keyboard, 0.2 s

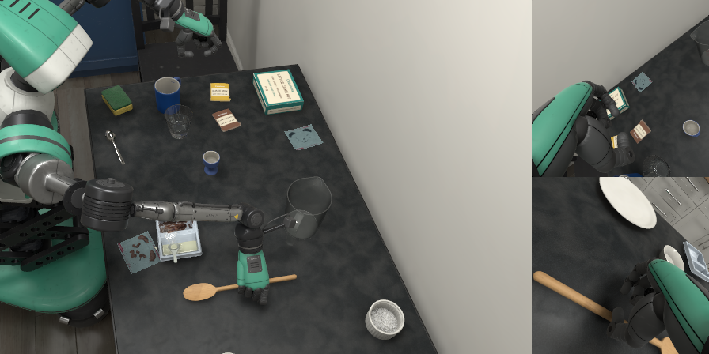R 104 1201 543, 0 100 -1, 22 -1 -98, 11, tips 17 29 106, 18 66 107, 6 43 74, -10 40 66, -21 39 59. L -80 842 1000, 0 100 0, -96 0 -29, 14, tips 17 -26 106, 17 -67 107, 6 -43 74, -10 -41 66, -22 -39 59. Camera 1214, 8 79 60, 99 -11 0

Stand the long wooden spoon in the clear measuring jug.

R> d1 f14 w2 z3 thumb 0 -2 0 index 0 2 1 L> x1
